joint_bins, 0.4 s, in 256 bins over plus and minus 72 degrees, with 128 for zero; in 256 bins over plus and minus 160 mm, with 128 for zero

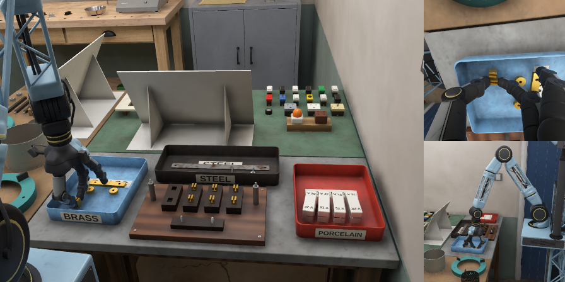R joints -2 29 16 131 -21 22 40, 519 132 16, 0 0 -100, 100 -9 0, 12, tips 0 -20 175, 30 95 177, 0 16 178, -30 96 176. Torso joints 469. Camera -278 -450 686, 84 20 -50, 20 -98 -6

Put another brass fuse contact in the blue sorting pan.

129 126 129 128 129 130 127 27 128 124 128 128 129 128 128 132 128 128 129 128 128
